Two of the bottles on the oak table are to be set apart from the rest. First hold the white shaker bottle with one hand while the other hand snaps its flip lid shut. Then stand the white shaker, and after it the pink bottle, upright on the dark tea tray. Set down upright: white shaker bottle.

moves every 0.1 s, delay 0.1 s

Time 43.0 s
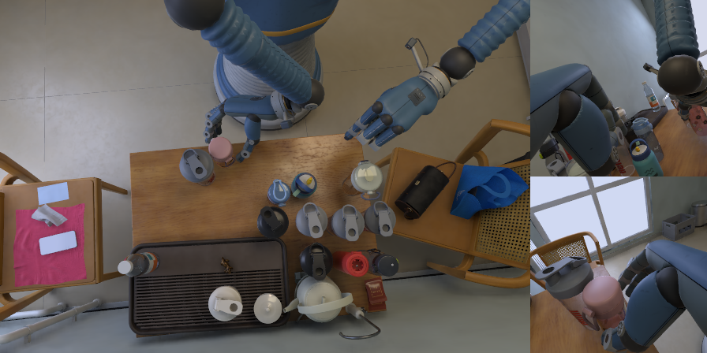C580 R473774320461572442416500555081t526522698i537628699m507629699r478629694e468647360 L564739322444574463552566554000t537430629i532423698m510430619r482436607e678649428

R490514489t500503500i500495500m500495500r500495500
R494508493t500503500i500496500m500495500r500496500
hold
Rt500501500i500499500m501500500r500498500
Rt500507499i500496500m500498500r500494500
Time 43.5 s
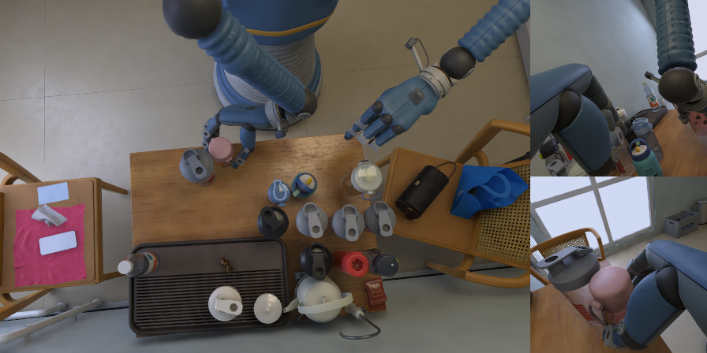C580 R471779317462572442416500554070t527526698i537622699m507622699r478623694e467650358 L564739322444574463552566554000t537430629i532423698m510430619r482436607e678649428

Rt500504500m500495500
Rt500504500i500496500m500495500r500495500
Rt500503500i500496500m500495500r500494500
Rt500499500i500496500m500501500
Rt500501500i501500500m500499500
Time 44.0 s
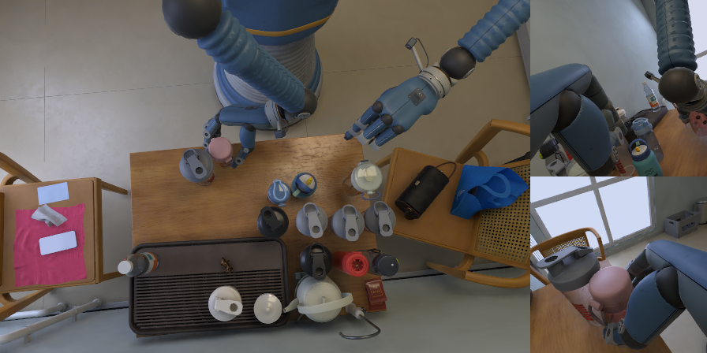C580 R471779317462572442416500554062t527529698i537616700m507618700r478614694e467650358 L564739322444574463552566554000t537430629i532423698m510430619r482436607e678649428

Rt500510498i500497499m500497499
Rt501520497i500492499m500494499
Rt502524496i500488498m500493498
hold
Rt501522496i499486498m500490498r500498500
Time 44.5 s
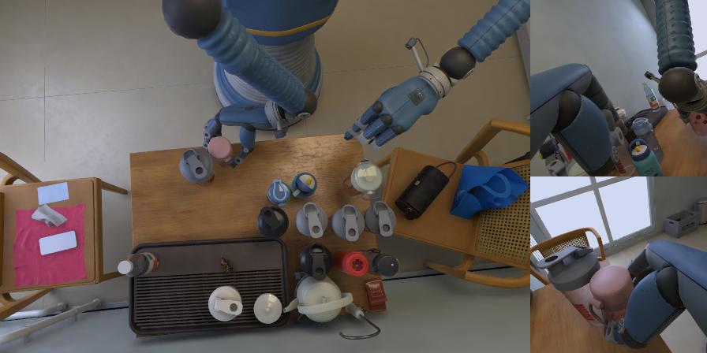C580 R471779317462572442416500554058t527533698i537616700m507618700r478613694e467650358 L564739322444574463552566554000t537430629i532423698m510430619r482436607e678649428

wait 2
Rm501491498
hold
R500495502
R502488503
R505477504
R508465505
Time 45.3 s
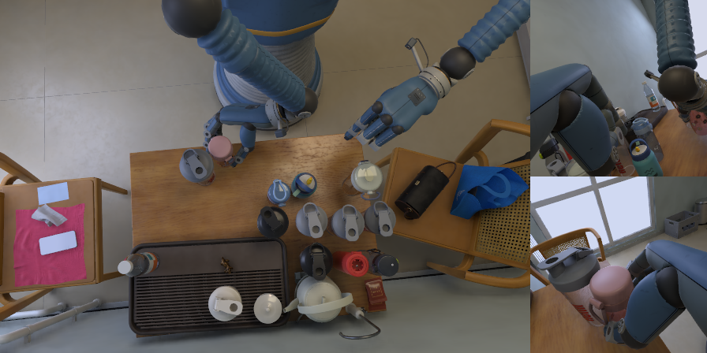C580 R471776318463572442416500554058t527533698i537616700m507618700r478611694e467648359 L564739322444574464552566554000t537430629i532423698m510430619r482436607e678649428

R513455500
R518447490500499500500
R522444478500498500500
R525444467500496500500
R526448460500495500500
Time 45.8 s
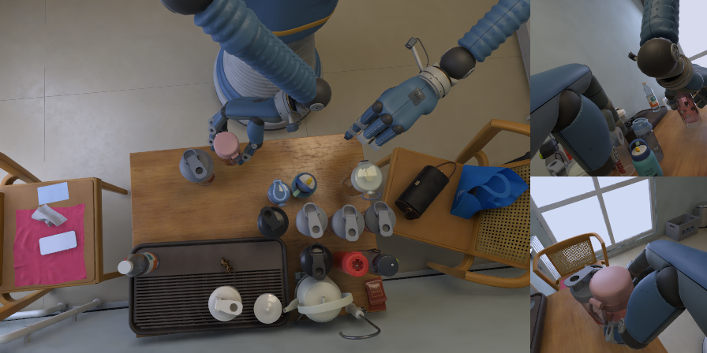C580 R479756312464573441415500552058t527533698i537616700m507618700r478611694e466636364 L564739322444574463552566554000t537430629i532423698m510430619r482436607e678649428

R526451455499494501500
R525455451498493501500
R523458448498492500500
R518462444498491500500
R512466439498490500500
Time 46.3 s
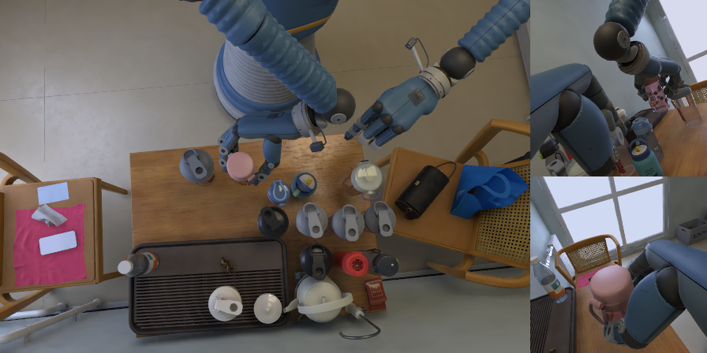C580 R490738292469573440411499545058t527533698i537616700m507618700r478611694e469633366 L564739322444574463552566554000t537430629i532423698m510430619r482436607e678649428

R505473436498490500500
R498480433497489500500
R490489432497489500500
R482496432497489500500
R474504434497490499500
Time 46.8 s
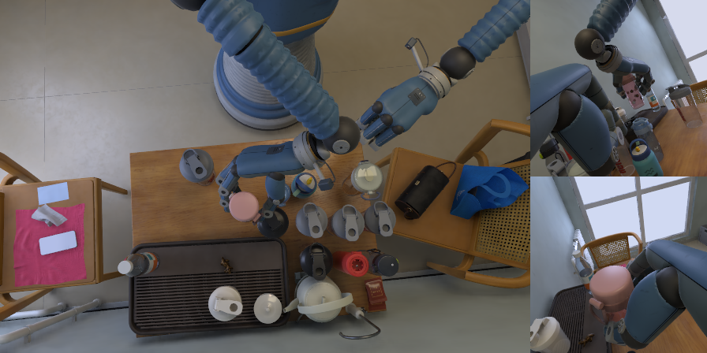C580 R490731264476573436406499533058t527533698i537616700m507618700r478611694e469638363 L564739322444574463552566554000t537430629i532423698m510430619r482436607e678649428

R467511438497490499500
R460517443497490500500
R455523449497490500500
R451528455498491500500
R448532461498492500500
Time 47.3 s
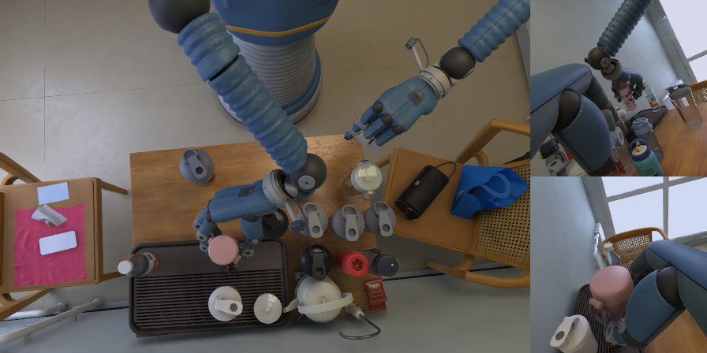C580 R475738240485573433402500521058t527533698i537616700m507618700r478611694e460647357 L564739322444574463552566554000t537430629i532423698m510430619r482436607e678649428

R447536465498493500500
R449539468498493500500
R455541473499494500500
R463542479
R474540486
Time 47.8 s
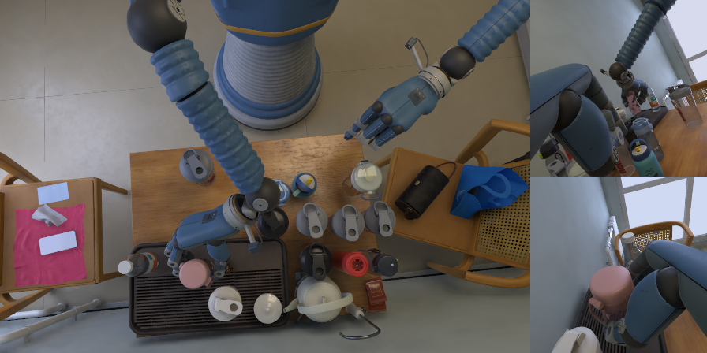C580 R456754227491573432401500513058t527533698i537616700m507618700r478611694e449657353 L564739322444574463552566554000t537430629i532423698m510430619r482436607e679649428

R485534493499499500500
R493528498
R497521501
R498515502
hold
